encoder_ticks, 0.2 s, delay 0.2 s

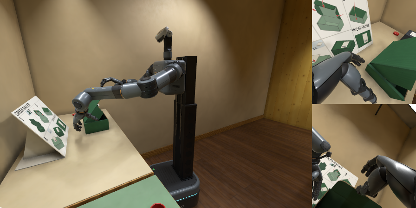R joints 29 49 -60 132 -44 -66 86, 524 -33 292, 83 15 -54, 53 10 84, 41, tips 17 18 124, 26 75 125, 6 75 124, -15 75 121. L joints 59 50 -61 77 101 -55 29, 645 115 101, -44 -51 -74, -90 27 35, 96, tips 17 11 122, 29 -104 124, 6 -105 125, -18 -105 121. Torso joints 682. Base. Camera 493 1060 440, -30 -92 -25, -95 31 -1
2377,2608,1366,3547,1553,1291,3025,41,17,18,124,26,75,125,6,75,124,-15,75,121,2722,2616,1354,2921,3202,1417,2378,96,17,11,122,29,-104,124,6,-105,125,-18,-105,121,682,0,0,2048

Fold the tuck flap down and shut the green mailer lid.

2371,2611,1365,3535,1533,1306,3043,39,17,20,124,26,74,125,6,73,124,-15,74,121,2723,2610,1351,2920,3195,1424,2388,96,17,12,123,29,-105,124,6,-105,125,-18,-105,121,682,0,0,2048
